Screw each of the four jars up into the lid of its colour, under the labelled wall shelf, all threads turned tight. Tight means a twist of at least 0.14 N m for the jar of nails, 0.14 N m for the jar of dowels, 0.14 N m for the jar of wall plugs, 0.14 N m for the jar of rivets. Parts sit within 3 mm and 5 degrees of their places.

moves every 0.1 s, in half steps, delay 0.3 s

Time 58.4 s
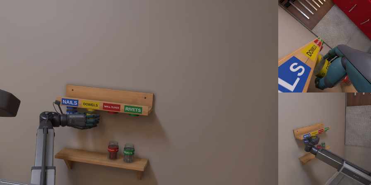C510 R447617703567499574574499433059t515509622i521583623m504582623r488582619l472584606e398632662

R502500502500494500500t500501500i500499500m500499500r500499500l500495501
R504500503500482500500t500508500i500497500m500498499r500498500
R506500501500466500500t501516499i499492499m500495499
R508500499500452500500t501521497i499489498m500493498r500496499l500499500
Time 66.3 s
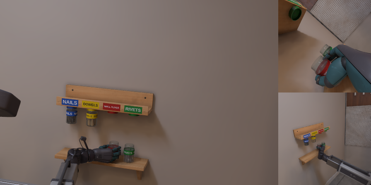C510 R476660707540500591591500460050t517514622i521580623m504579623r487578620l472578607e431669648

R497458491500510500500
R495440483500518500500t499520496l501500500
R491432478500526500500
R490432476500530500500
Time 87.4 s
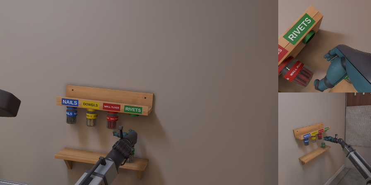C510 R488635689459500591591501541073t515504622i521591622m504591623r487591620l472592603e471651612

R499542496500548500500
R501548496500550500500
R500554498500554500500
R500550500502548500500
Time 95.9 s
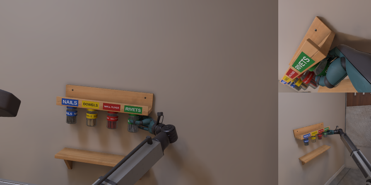C510 R501617693403502525525497597050t516513623i521578623m504578624r488577619l473574607e528631637

Ri500501500
R504502501498502502500t500499500m500501500r500501500
R502506498497516504500i500501500r500501500l500501500
R500508498495536503500t500499500i500501500m500501500r500502500l500502500
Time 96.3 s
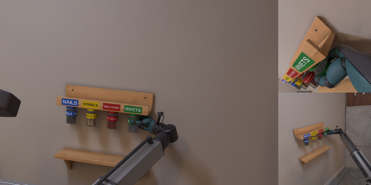C510 R501617693403502524524498597052t516512623i521579623m503579624r487578620l473575607e528630637

R497508495495554503500t500495499i500505500m500505500r500506500l500506499
R493504493498568502500t499493499i500508500m500509499r500509500l500510498
R491504493500578500500t498494498
R491504493500582500500t499499499l499508498
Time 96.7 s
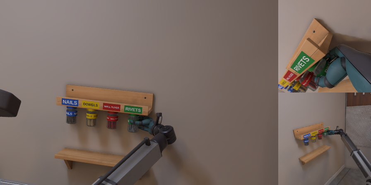C510 R502617693409501541541500591055t517509623i521580623m503580624r487580620l473577607e519632629

R489502492500574500500t499502500
R489498492500566500500t500503501
R490500496500562500500
R490500498500558500500
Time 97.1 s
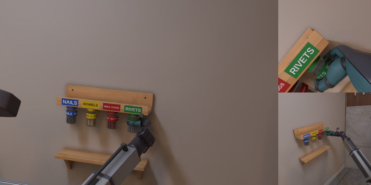C510 R502618693444501583583501556069t515504621i521588623m503588623r487588620l473587605e491634618

R489500502500556500500t500501500
R491500503500558500500m501500500
R489500502500564500500
R489500504502570500500
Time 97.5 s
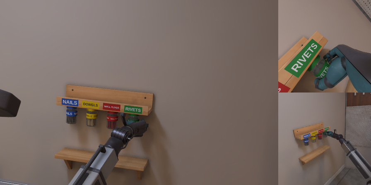C510 R501618692485501599599501515067t515506622i521588623m503589623r487588620l473589604e470635620

R489498504502576500500
R491498507502574500500t500502500m500499500r500499500l500499500
R491496507502564500500t500505500i500496500m500495500r500496500l500496501
R491498507502550500500t500508500i500493500m500492500r500492500l500493502
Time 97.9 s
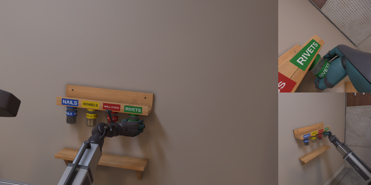C510 R501618692532501595595500468066t515507622i521588623m504589623r487588620l472589604e452634635

R495500503500530500500t500510500i500490500m500489500r500490500
Rt500498500i500489500m500489500r500489500l500494502
R504500501500504500500i500489500m500489500r500489500l500493501
R504500503500500500500t500504499i499500500m500500499r500499500l500495501
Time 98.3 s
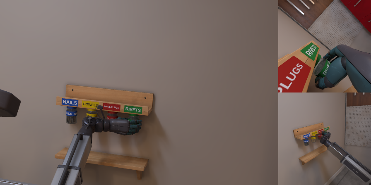C510 R500618691567500574574500433057t515511622i521583623m504583623r487583620l473584606e443633652

R504500503500484500500t501516498i500499500m500501499r500499500
R506502503500464500500t501524496i500497499m500500498r500502500
R512502500500444502500t501519496i500493499m500496499r501497499
R516502499498428502500t501520496i500489499m500492499l500498500
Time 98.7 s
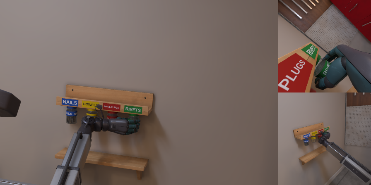C510 R500618691568500573573500432052t515510622i521577623m504577623r487577620l473577607e444633650

R516502499500426500500t501518496l500499500
R516502501500432500500r500497500
R514502502500436502500t500519496l500498500
R514502504500440502500
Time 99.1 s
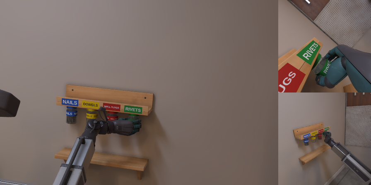C510 R500618692531501595595500469050t516514622i521578623m504579623r488579620l473576607e456634630

R514502504500442500500
R513502506500442500500
R513502508500440502500
R513502510500434502500
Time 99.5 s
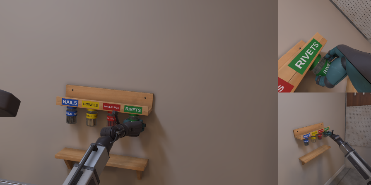C510 R501618692484501599599501516050t516513622i522578623m504578623r488579620l473576607e475634619

R512500512500426500500
R512500516500418500500
R510500516500414500500
R508500515500412500500
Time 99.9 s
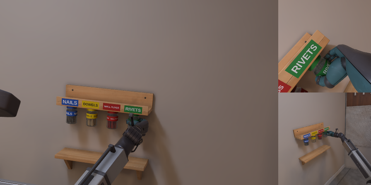C510 R501618692442500582582501558050t516513623i522577623m504578623r488578620l473576607e499633619

R506500515500420500500
R504500513500436500500
R502500511500456500500t500512498i500494499m500496499
R503500507500476500500t500502500i500499500m500499500r500499500l501500500
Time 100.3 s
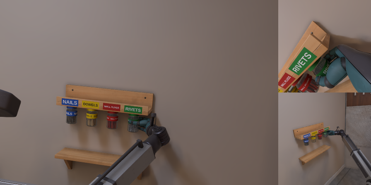C510 R501618693406500533533501594050t515513623i521577623m504578623r487578620l473575607e527631636

R503500505500490500500t500499500i500501500m500501500r500501500l500501500
R502500502
R502502500500506500500t500500499i500501500m500501500r500502500l500502500
R503502496500524500500t500499500i500501500m500502500r500502500l500502500
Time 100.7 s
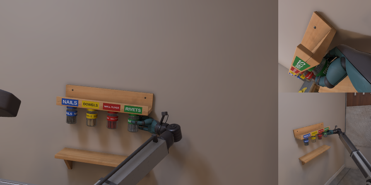C510 R501617693400500507507500600052t515511623i521578623m504578623r487578620l473575607e534631645

R501500494500546500500t500497500i500504500m500504500r500505500l500504499
R497500491498566500500t500494499i500509500m500508500r500508500l500508498
R494500489498578500500t500494499m500507500r500508500l500508498
R492502489500586500500t500498499m500505500l500508498
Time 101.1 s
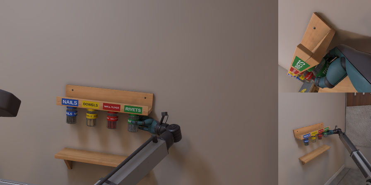C510 R502618693402500518518500598055t515509623i521579623m504580623r487580620l473578607e529631638

R491502491500586500500t500502500l499505498
R491500491500580500500
R491500493500574500500
R489498494500566500500
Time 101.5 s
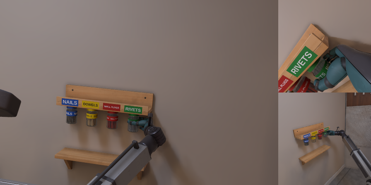C510 R502618693428501569569501572068t515504622i521588623m504587623r487588620l473587605e501633620

R488498498502560500500
R490498500502558500500
R489500502500558500500
R489500502500562500500
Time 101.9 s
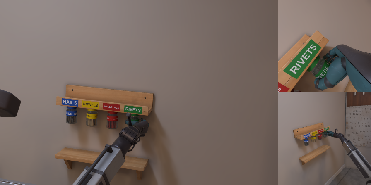C510 R502618692472501596596501528066t515507622i521588623m504588623r487589620l472589604e476634618

R489498502502566500500
R491498505502572500500
R491498507500576500500t500501500m500499500r500501500l500499500
R489496506502572500500t500504500i500497500m500496500r500497500l500496501
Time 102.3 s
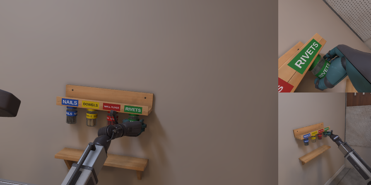C510 R501618692515501599599500485066t515507622i521588623m504588623r487589620l472589604e458634628

R491498507502558500500t500508500i500493500m500492500r500494500l500493502
R495500505502536500500t500510500i500491500m500490500r500490500
R499502504500516500500t500502500i500490500m500489500r500489500l501494502
Rt500496500i500489500m500489500r500489500l501493501
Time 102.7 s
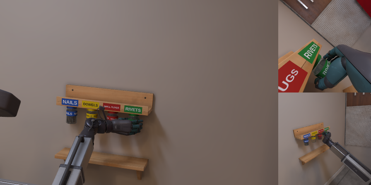C510 R500618691561500579579500439062t515508622i521586623m504586623r487588620l472587605e444633649

Rt500502500i499500500m500499500r500495500
R504500501500486500500t500513499i499499500m500500499r500498499
R506500501500468500500t501522497i500497500m500499499r500498499
R510502500500448502500t501521496i500493499m500496498
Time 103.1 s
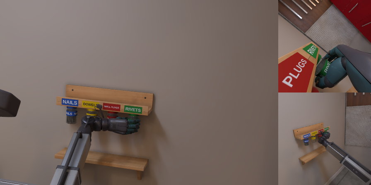C510 R500618691570500572572500430053t515508622i521576623m504576624r487576620l473578607e443633653

R514502498500430502500t501523495i500488498m500491498r501497500l500499501
R514502498500426502500l500494501
R514502500500430500500i500489499
R514502500500434500500l500497500
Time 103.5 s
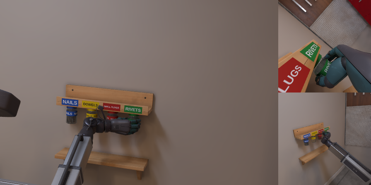C510 R500618692546501589589500454050t516513622i521578623m504578623r487579620l473577607e451633636

R512502502500438502500t500522495l500499500
R512500504500442502500m500492499l500498500
R512500504500444500500l500496500
R513502506500440500500
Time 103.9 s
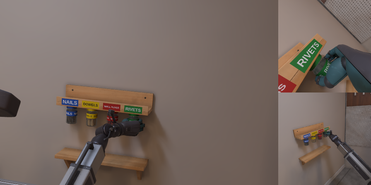C510 R501618692497501600600500503049t516512623i522577623m504577623r488578620l473575607e469634621

R513502508500434502500
R513500510500428502500
R510500512500420500500
R510500514500414500500
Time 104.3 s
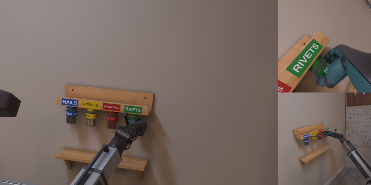C510 R501618693456501590590500544049t516512623i522576623m504576623r488578620l473575607e490633618

R510500514500412500500
R508500513500420502500
R506500511500432502500
R505500509500450500500
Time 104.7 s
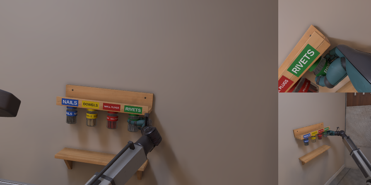C510 R501617693413501550550500587049t516512623i521576623m504576623r488578620l473575607e519631630

R505500505500472500500
hold
hold
R502500500500500500500
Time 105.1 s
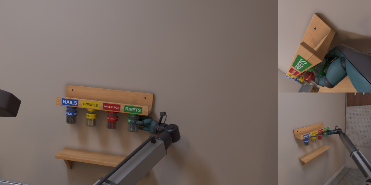C510 R501617693400500509509500600049t516512623i521576623m504576623r488578620l473575607e533631645

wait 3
R500500500500500500500
hold
Rt499522495m501492498r499497499
hold
Rt499520496i500491499m501493499l501498500
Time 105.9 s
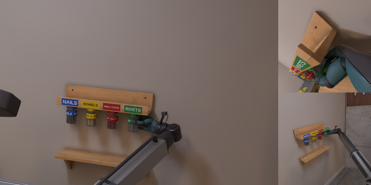C510 R501617693400500508508499600049t516513623i521577623m504577623r487578619l473575607e533631645

R502500500498498500500t499509499i500496500m500497500r500499500l500499500
R504500501t500499500i500501500m499500500r501500500l499500500
R504500501498498500500m499500500r501501500l500501500
R504500501m500501500
R504500499500512500500t500500499i500501500m500501500r500501500
R503500496500534500500t500499500i500502500m500502500r500502500l500502500
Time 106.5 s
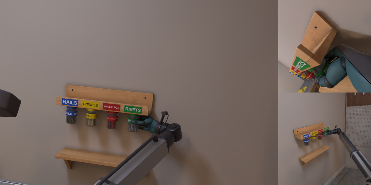C510 R501617693400500506506500600052t516511623i521578623m503578624r488579619l472576607e534630645

R501500492500556500500t500496499i500506500m500506499r500506500l500505499
R498500489500570500500t499493499i500509500m500510499r500509500l500510498
R494502489500580502500l500509498
R491500491500588502500t499499500m500504500l499508498
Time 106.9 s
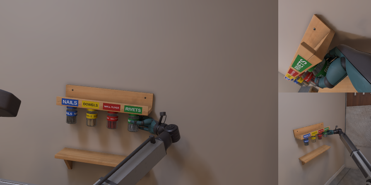C510 R502617693404500529529500596057t516509623i521581623m503581623r488581619l473578607e526631635

R491500491500584500500t500503500
R491500491500576500500
R491500494500570500500t500502500
R488498496500564500500
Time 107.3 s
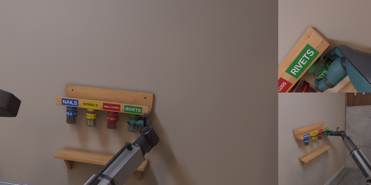C510 R502618693438501578578501562068t515505622i521588623m503588623r488588619l472588605e498633619

R488496498500560500500
R490498500500558500500
R490500500502560500500
R489500502502564500500
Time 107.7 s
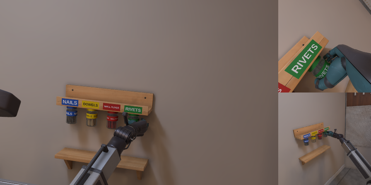C510 R502618692481501598598501519066t515507622i521588623m503588623r488588619l472589604e475634619

R491498505500566500500
R491498505500572500500
R489498506502576500500t500502500i500499500m501498500r500498500l500498501
R489498506502566500500t500506500i500495500m501494500r500494500l500495502
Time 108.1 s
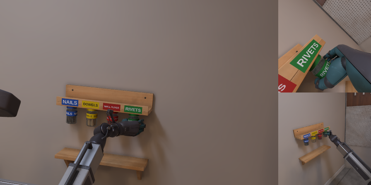C510 R501618692526501597597500474066t515507622i521588623m503588623r488588619l472589604e456634630

R493498507502550500500t500509500i500492500m500491500r500491500l500492502
R497498506502528500500t500511500i500490500m500489500r500489500l500491502
R499500504500512500500t501498500i500490500m500489500r500489500l500490502
Rt501496500i500490500m500498500r500495500l500492501
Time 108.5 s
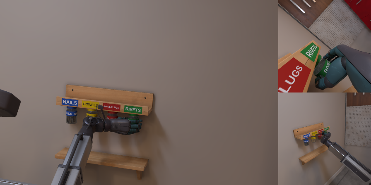C510 R500617691566500575575500434058t514510622i521583623m504583623r488583619l472584606e444632650

R504502501500498500500t501506499i500499500m500499499r500499500l500497501
R504502503500484500500t501517498i499498500m500499499r500499500
R506500501500470500500t501523496i499496499m500496498
R510500500500456502500t501519497i499493499m500495499
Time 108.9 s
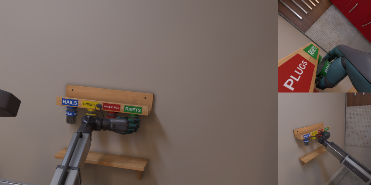C510 R500617691569500572572500431053t515509622i521576623m504577623r488576620l472574608e443632652

R512502498500446502500i500492499m500494499l501498500
R514502498500440500500t501517497r500497499
R514502500500436500500
R514502500500436502500l500499500
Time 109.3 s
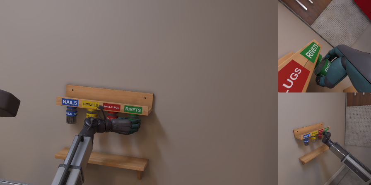C510 R500617692545501589589500455050t515513622i521578623m504578623r487578620l472576607e450633638

R514502502500438502500
R514502504500438500500
R514502504500440500500t499518496r500498500
R513502506500442502500
